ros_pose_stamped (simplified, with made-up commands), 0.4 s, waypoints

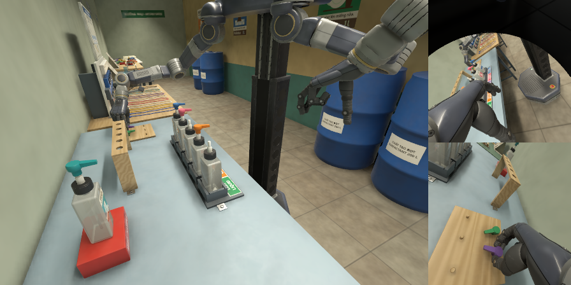R 544 -375 839, 0 0 -100, 63 78 0, 17, tips 15 31 124, 24 62 125, 7 64 125, -10 40 61, -21 40 55. L 242 449 1036, -1 0 -100, 0 100 0, 94, tips 15 8 124, 24 -101 125, 6 -101 125, -10 -40 66, -21 -39 60. Base. Camera 759 663 1222, -53 -71 -46, -79 62 -5
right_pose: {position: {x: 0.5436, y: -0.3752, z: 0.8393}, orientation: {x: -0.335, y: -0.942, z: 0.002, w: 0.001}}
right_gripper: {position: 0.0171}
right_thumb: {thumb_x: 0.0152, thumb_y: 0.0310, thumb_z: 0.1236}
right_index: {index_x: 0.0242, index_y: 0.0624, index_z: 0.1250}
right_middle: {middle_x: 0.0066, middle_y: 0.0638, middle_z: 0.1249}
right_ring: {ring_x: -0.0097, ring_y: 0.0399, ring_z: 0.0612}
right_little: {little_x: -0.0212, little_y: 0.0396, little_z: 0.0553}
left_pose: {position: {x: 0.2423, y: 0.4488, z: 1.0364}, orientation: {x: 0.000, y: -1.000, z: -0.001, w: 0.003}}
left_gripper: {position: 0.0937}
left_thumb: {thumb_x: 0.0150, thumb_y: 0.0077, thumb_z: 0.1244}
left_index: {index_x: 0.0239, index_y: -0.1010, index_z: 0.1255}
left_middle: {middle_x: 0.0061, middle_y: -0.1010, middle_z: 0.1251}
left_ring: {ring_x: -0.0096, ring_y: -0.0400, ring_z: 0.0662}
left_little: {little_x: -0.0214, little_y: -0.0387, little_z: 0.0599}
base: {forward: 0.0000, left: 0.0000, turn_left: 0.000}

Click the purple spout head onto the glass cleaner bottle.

right_pose: {position: {x: 0.5425, y: -0.3679, z: 0.8586}, orientation: {x: -0.334, y: -0.942, z: 0.002, w: 0.001}}
right_gripper: {position: 0.0019}
right_thumb: {thumb_x: 0.0172, thumb_y: 0.0510, thumb_z: 0.1167}
right_index: {index_x: 0.0221, index_y: 0.0524, index_z: 0.1220}
right_middle: {middle_x: 0.0057, middle_y: 0.0540, middle_z: 0.1209}
right_ring: {ring_x: -0.0097, ring_y: 0.0408, ring_z: 0.0576}
right_little: {little_x: -0.0212, little_y: 0.0409, little_z: 0.0521}
left_pose: {position: {x: 0.2422, y: 0.4490, z: 1.0363}, orientation: {x: 0.000, y: -1.000, z: -0.001, w: 0.003}}
left_gripper: {position: 0.0938}
left_thumb: {thumb_x: 0.0150, thumb_y: 0.0079, thumb_z: 0.1246}
left_index: {index_x: 0.0238, index_y: -0.1006, index_z: 0.1255}
left_middle: {middle_x: 0.0060, middle_y: -0.1012, middle_z: 0.1251}
left_ring: {ring_x: -0.0096, ring_y: -0.0399, ring_z: 0.0661}
left_little: {little_x: -0.0212, little_y: -0.0386, little_z: 0.0599}
base: {forward: 0.0000, left: 0.0001, turn_left: 0.000}
